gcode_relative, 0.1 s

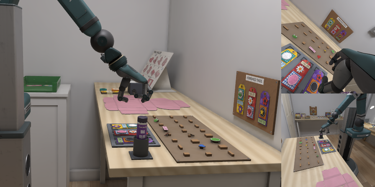R 52 -458 124, 0 0 -100, -5 -100 0, 27, tips 16 18 106, 16 76 108, 6 44 74. Base. Camera -994 -297 343, 97 -17 -17, -16 -99 4

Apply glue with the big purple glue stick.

G91 G1 X0.0 Y0.0 Z0.0 A0.0 B0.0 C0.0 S26.5
M100 (base) -15.5 0.0 0.0
